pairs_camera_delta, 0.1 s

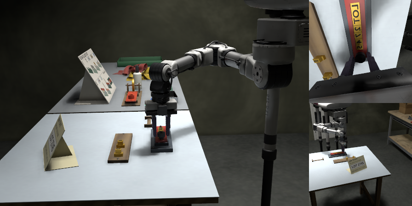R 25 108 1389, 2 97 25, 99 -5 13, 36. Base. Camera 506, -3 -97 -24

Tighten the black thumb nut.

position x=+0 y=+0 z=+0 rotation rx=-0.4 ry=-29.5 rz=-7.7 | base forward=+0 left=+0 turn_left=+0.0
